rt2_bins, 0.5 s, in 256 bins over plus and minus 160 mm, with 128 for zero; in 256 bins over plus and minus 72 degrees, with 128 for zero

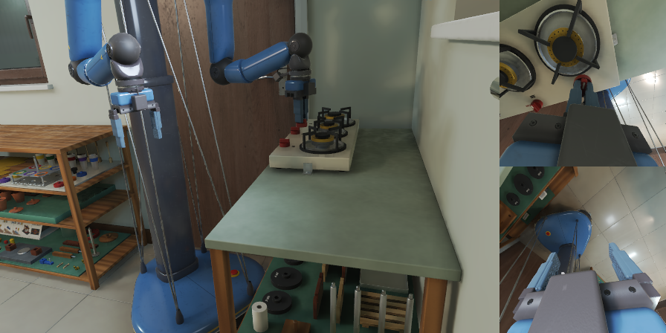R 215 -220 175, 0 0 -100, 0 -100 0, 94. L 358 271 151, 0 -1 -100, -5 -100 1, 10. Base. Camera 1084 -612 384, -71 63 -32, 68 73 -7

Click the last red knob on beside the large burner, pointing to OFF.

0 128 128 128 128 128 128 0 91 213 128 128 128 145 255 128 128 128
